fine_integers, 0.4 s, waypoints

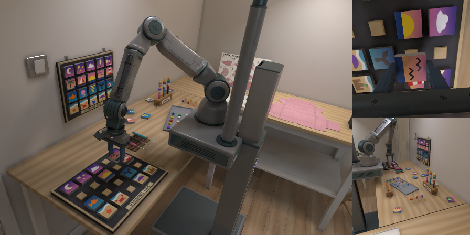R 310 403 882, 1 0 -100, 100 1 1, 49. Base. Camera -259 1006 1536, 40 -78 -48, -86 -50 9
31022,40312,88244,22064,22320,100,4940,0,0,0

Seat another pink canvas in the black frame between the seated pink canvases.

31130,40350,86436,22065,22328,91,4348,-1,0,-1
